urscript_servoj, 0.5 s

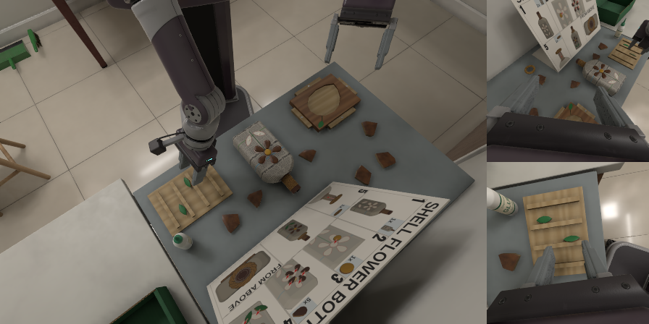R joints -22 42 60 38 146 -42 110, 526 -92 71, 19 -32 -93, -89 -46 -2, 47. L joints 46 0 59 102 94 49 12, 413 311 245, 72 -33 -60, -52 -84 -16, 94. Torso joints 752. Base. Camera 780 1 675, -39 6 -92, 20 98 -2
servoj([-0.3775, 0.7399, 1.0447, 0.6620, 2.5547, -0.7251, 1.9202]) # right
rq_move(128) # right
servoj([0.8025, -0.0039, 1.0313, 1.7863, 1.6434, 0.8563, 0.2064]) # left
rq_move(0) # left
set_torso([0.752])
set_base([0.000, 0.000, 0.0000])

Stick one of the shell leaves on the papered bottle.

servoj([-0.3607, 0.7618, 1.0351, 0.6516, 2.5607, -0.7379, 1.9396]) # right
set_base([0.000, 0.000, -0.0003])
